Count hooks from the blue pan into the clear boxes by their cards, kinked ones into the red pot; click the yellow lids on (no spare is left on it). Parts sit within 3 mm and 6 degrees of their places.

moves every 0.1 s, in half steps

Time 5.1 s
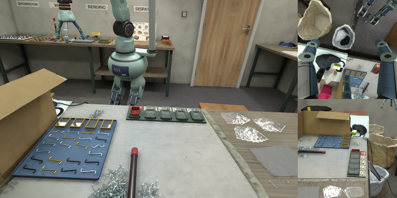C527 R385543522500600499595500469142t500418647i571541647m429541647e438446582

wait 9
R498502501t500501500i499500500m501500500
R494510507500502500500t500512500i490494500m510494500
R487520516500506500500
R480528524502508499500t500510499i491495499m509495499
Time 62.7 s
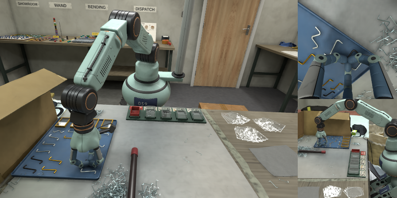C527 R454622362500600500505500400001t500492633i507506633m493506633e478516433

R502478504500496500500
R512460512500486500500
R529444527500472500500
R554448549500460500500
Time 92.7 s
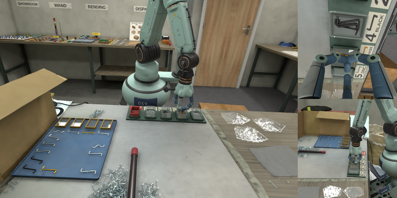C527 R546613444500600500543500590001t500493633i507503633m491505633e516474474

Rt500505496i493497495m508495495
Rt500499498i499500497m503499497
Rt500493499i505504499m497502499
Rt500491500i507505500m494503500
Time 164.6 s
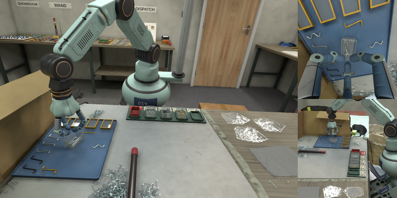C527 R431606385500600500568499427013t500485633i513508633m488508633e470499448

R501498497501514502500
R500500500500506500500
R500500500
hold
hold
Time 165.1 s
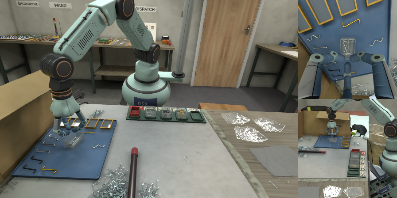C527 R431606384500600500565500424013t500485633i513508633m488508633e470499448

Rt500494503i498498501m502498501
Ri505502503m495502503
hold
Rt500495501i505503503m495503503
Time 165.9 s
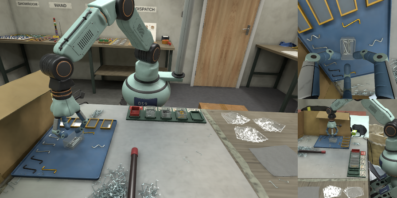C527 R431606384500600500565500424034t500474636i521512639m479512638e470499448

Ri505503502m495503502
Rt500498499i505503502m495503502
Ri505503502m495503502
hold
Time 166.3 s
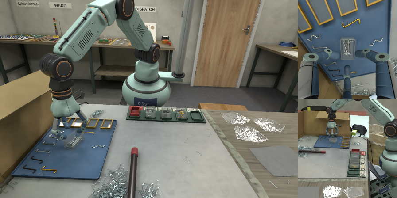C527 R431606384500600500565500424044t500472635i527515641m473515641e470499448

hold
Rt500493505i507504504m493504504
Rt500482511i519511508m481511508
Rt500459513i529517507m471517507
Rt500456507i535520502m465520502
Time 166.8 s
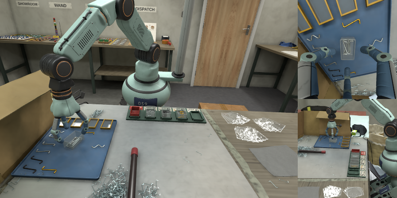C527 R431606384500600500565500424085t500452647i545526649m455526649e470499448

Rt500467500i525515498
Ri515509497m485509497
Rt500494498
Rt500499500
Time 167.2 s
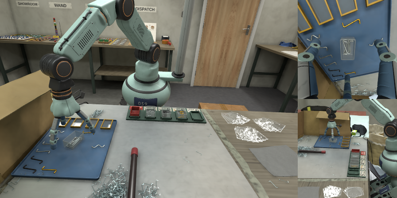C527 R431606384500600500565500424142t500419647i570541647m430540647e470499448

Rt500499500
Rt500505501i495497500m505497500
R500508500t500512500i490494500m510494500
R500516500
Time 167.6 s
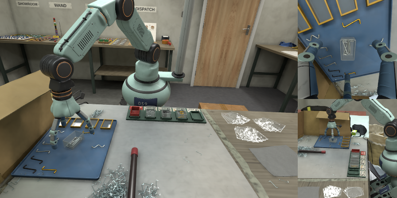C527 R431608384500600500565500424130t500427648i564537647m437536647e470499448

R500518500t500509499i492495499m509495499
R500518500t500506499i491495499m509495499
R502520499t500505500i491495500m509495500
R502520499t500505500i490494500m510494500
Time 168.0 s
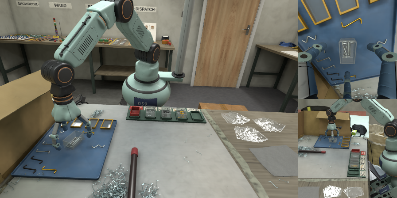C527 R431612384500600500565500424109t500435647i553531647m447531647e469501446

R500518500t500507500i490494500m511494500
R500514500t500508500i490494500m510494500
R501508502t500508500i490494500m510494500
R501504502t500508500i490494500m510494500
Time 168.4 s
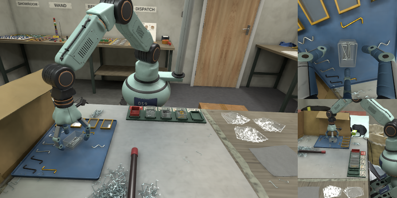C527 R431614384500600500565500424084t500445647i541524647m459523647e469502446

Rt500508500i490494500m510494500
Rt500508500i489494500m510494500
Rt500511500i489494500m510494500
Rt500512500i489494500m511494500
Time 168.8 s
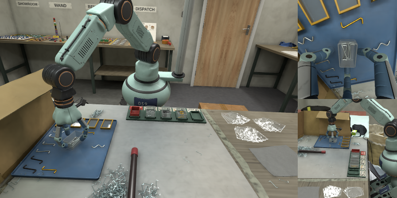C527 R431614384500600500565500424058t500456647i529517647m471517647e468502446

Rt500512500i490495500m509495500
Rt500513500i495497500m505497500
Rt500504499i498499499m502499499
Rt500504498i493495497m507496497
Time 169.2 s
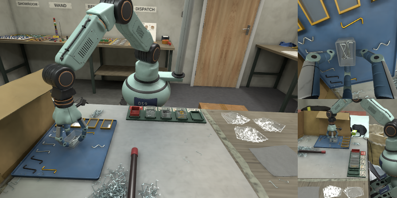C527 R431614384500600500565500424047t500464647i525516647m475515647e468502446

Rt500507497i487491494m513492494
Rt500511497i484490493m515491494
R500498500t500511497m514493494
R503484501m513494495
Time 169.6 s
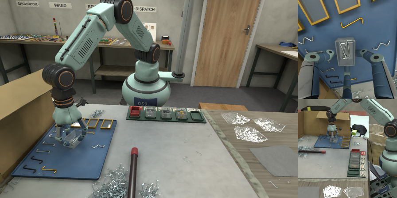C527 R431614384500600500565500424043t500464646i524514646m477512646e468502446

R510464502
R533450512503498501500i486491494m513495495
R561444521503496501500
R585458525500494500500
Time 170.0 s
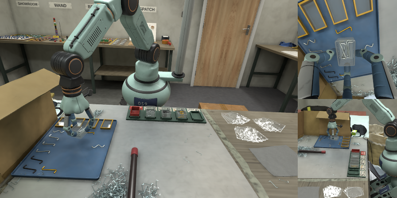C527 R440603388500600500566500425043t500464646i524514647m478512646e474494450

R599480527
R605494527502496499500
R605498527502494499500
R603500527499494498500
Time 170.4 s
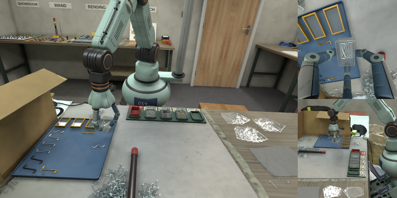C527 R463602394499600500569500428043t500464646i524514647m478513646e485485456

R605500527499494498500
R604500525
R602500526502496499500
R603498527502494499500
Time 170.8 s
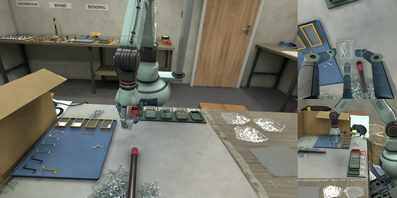C527 R486602400499600500572500431043t500464646i524514647m478513646e494480462

R603498527501494497500
R602500526499494498500
R604500525
R604500525502496499500
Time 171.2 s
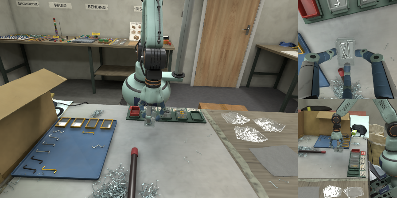C527 R509602406500600500574500433043t500464646i524514647m478513646e502477466

R604500525502494499500i486490493m513496495
R603500527499494498500
R602500526499494498500
R604498525
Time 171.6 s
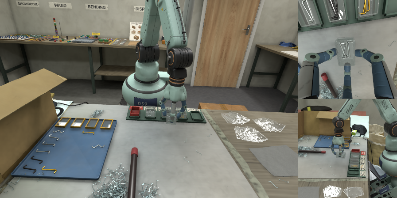C527 R532602412499600500577500437043t500464646i524514646m478513646e509477468

R604500525501496497500
R602500530501494497500
R601502537500494500500
R590502553500494500500
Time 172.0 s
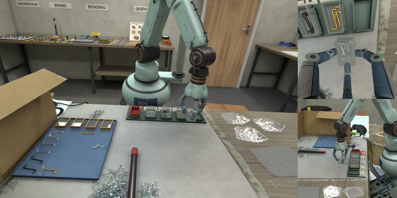C527 R555602420499600500580501440043t500464646i524514646m478513646e517478468

R573504569501494497500
R555510581501496497500
R538516584499496498500
R521524559
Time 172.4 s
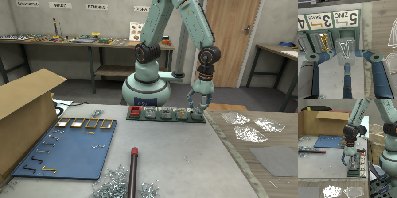C527 R565604435500600499581500442043t500464646i524514646m478513646e522476473

R508530529502498499500
R501522508
R500508500
hold
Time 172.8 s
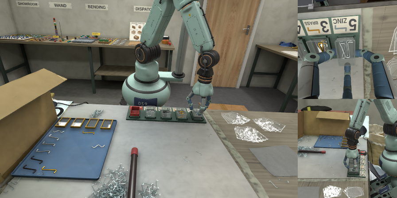C527 R566609439500600500582500443043t500464646i524514646m478513646e524477472

hold
R500500500
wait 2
R500502500
R501506497499498498500
R501508497
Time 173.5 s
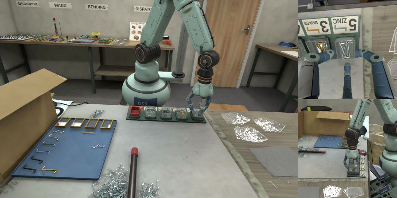C527 R566609438501600500582499443043t500464646i524514646m478513646e525478471

R501510497
R499512498
R500512500i485491494m512496496
R500498500
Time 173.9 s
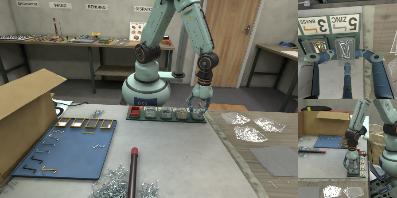C527 R566612438501600500582499443043t500464646i525513646m479513645e526479470

Rm509497498
Ri483491493m510496497
hold
hold
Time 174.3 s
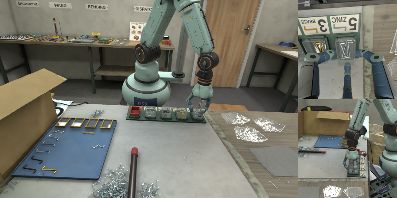C527 R566611438501600500582499443043t500465646i524514646m478513646e525478471

hold
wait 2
R501502502500498500500
R501506502
R501508502
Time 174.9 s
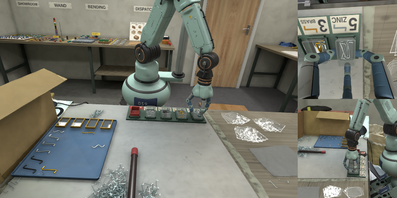C527 R566611438501600499583499444043t500464646i524514646m478513646e525478470

R500498500
hold
R500500500
hold
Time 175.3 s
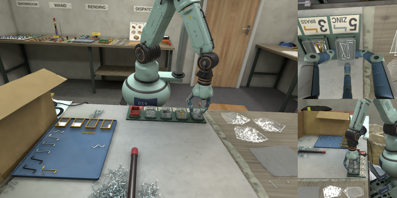C527 R566611438501600500583499444043t500464646i523514646m478513646e525478471

hold
hold
R500496500500498500500i485489493
R500494500
R500496500500498500500
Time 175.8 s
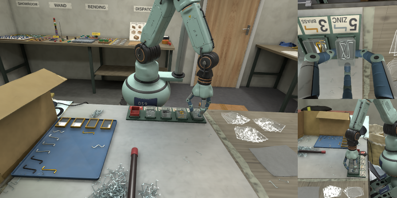C527 R566611438501600499583499445043t500464646i524514646m478513646e525478471

hold
hold
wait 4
R502502499
R502504499
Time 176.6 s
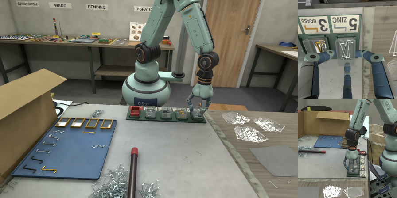C527 R567611438501600500584499445043t500464646i524514646m478513646e525478471

R500506500
R500506500
R500506500t501510497i486489493m511497496
R500498500
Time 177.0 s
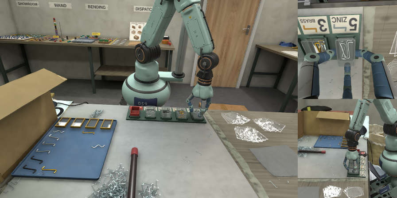C527 R567611438501600499584499445043t500464646i524514646m479513646e526479470

R500498500
hold
hold
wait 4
R499500503
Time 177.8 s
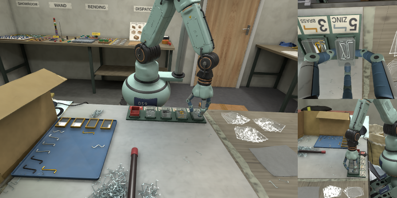C527 R567611438501600499584499445043t500464646i524514646m479513646e526478470

R499502503
hold
hold
hold
R501502502
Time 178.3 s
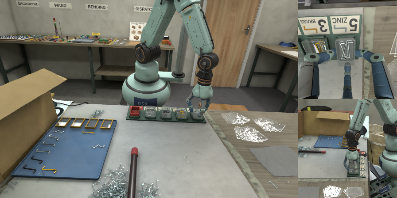C527 R566612438501600499584499445043t500464646i524514646m478513646e526478470

hold
R500502500
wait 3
R500502500t501510497i486490494m510497497
R500506500
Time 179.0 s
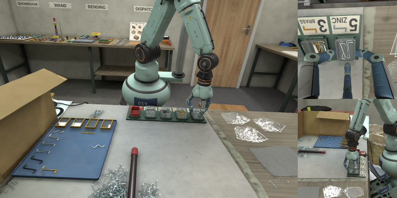C527 R567612438501600499584499445043t500464646i524514646m478513646e526479470

R500508500
R500506500
R500506500
R500506500
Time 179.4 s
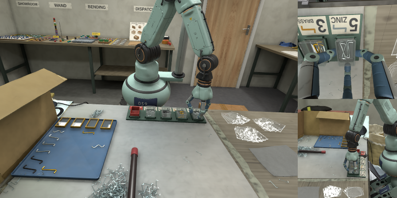C527 R567614438501600500584499445043t500465646i524514646m478514646e527480469

R500508500
R500508500
R500498500
hold
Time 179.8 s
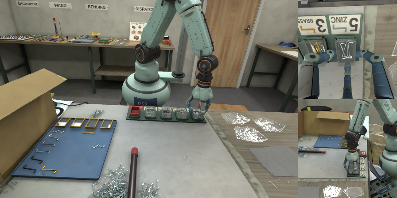C527 R567614438501600500584499445043t500465646i523515646m478514647e527480469

hold
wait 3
Rt500505499i493494497m505498498
Rt500501500i499500500m501500500
Rt500498500i502501500m498501500
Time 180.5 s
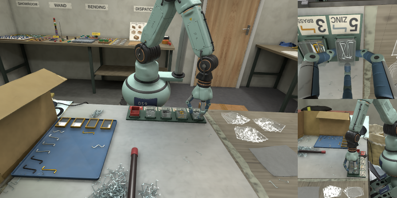C527 R567614438501600500584499445044t500464646i524515646m477514647e527480469

Rt500496500i503502500m496502500
Rt500492500i511505500m488507500
Rt500491500i511505500
Rt500497501i508503500m492504500
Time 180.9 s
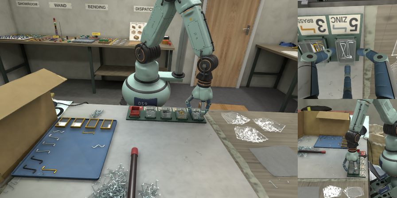C527 R567614438501600500584499445062t500457646i532519647m468519647e527480469

Rt500503501i503501500
Rt500504500
hold
hold
hold
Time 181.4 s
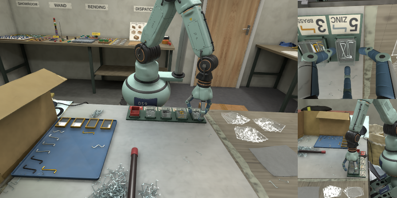C527 R567614438501600500584499445065t500459646i535520647m465520647e527480469

R500490500
R500472500
R488454497
R469442489
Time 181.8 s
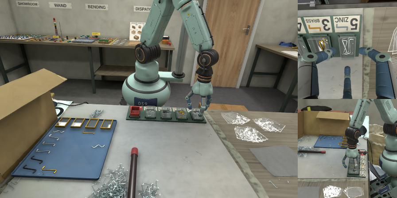C527 R565606438501600499584499445065t500459646i535520647m465520647e523477472

R440452478501496497500
R406478464499494498500
R383496457500494500500
R380502454500492500500
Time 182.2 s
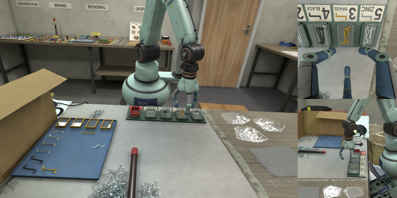C527 R544602430503600500586497449065t500459646i535520647m465520647e512472476

R380504454500492500500
R378504455498492501500
R378502455498492501500
R377502453500492500500
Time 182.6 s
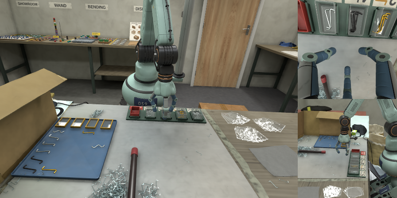C527 R518602419504600499589496455065t500459646i535520647m465520647e505472475

R380504454500492500500
R380504454498492501500
R380502454498492501500
R379502452498492501500
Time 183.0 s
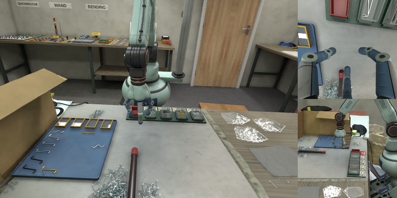C527 R495602410505600499591495459065t500459646i535520647m465520647e497475469

R379504452498494501500
R377504453497494499500
R377504453497492499500
R380504454500492500500
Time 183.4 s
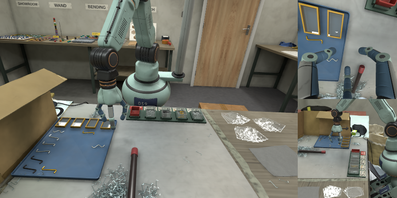C527 R465603399507600498594493465065t500459646i535520647m465520647e487481461

R380506454500492500500
R382510453498492501500
R388518457498494501500
R406524464498494501500
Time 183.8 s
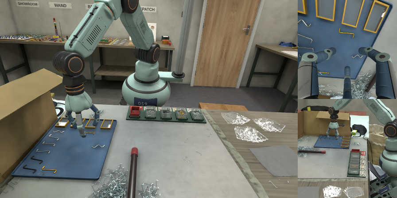C527 R440606389508600499595492471065t500459646i535520647m465520647e474493452

R430526474
R453520481498498501500
R474512490498498501500
hold
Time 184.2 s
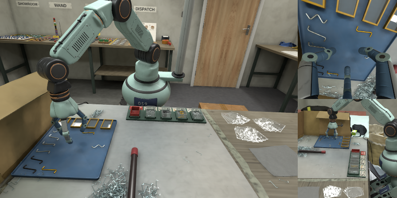C527 R431609385508600498596492473065t500459646i535520647m465520647e467500448

R499502498
R502500499
hold
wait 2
Rt500494502i505503501m494503501
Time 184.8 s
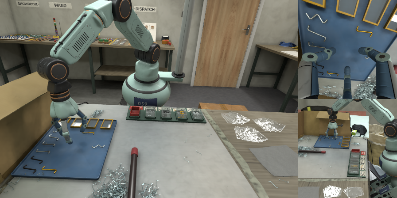C527 R431609385508600498596492473065t500459646i535520647m465520647e467500448

Rt500481504i517510503m483510503
Rt500471503i528516502m472516502
Rt500468499i530517499m470517499
Rt500477497i521512497m479512497
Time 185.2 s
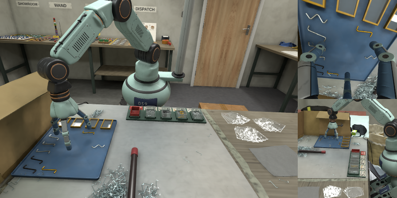C527 R431609385508600498596492473133t500426649i565537649m435537649e467500448

Rt500487497i510506497m490506497
Rt500495498
hold
R500504500
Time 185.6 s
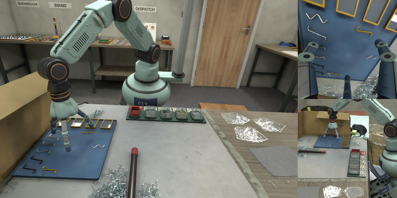C527 R431609385508600498596492473142t500418647i571541647m429541647e467500448

R500516500
R500530500
R499534498
R500530500
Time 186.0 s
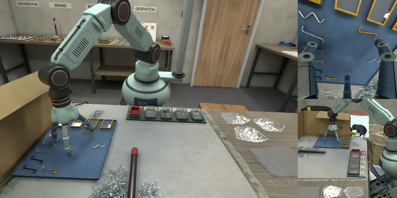C527 R431615385508600498596492473142t500418646i571541647m429541647e466503446

R500518500
hold
hold
R511500495
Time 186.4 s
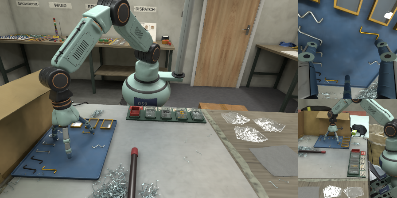C527 R431617385508600498596492473142t500418646i571541647m429541647e466504445

R521500489
R526500484
R528500484
R530500485500498500500
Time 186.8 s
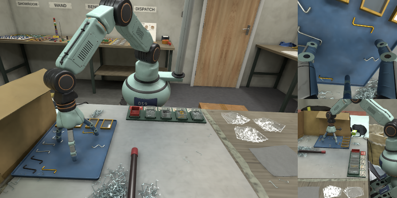C527 R437617382508600498596492473142t500418646i571541647m429541647e468504444

R530498485
R530500483
R528500484
R528500484
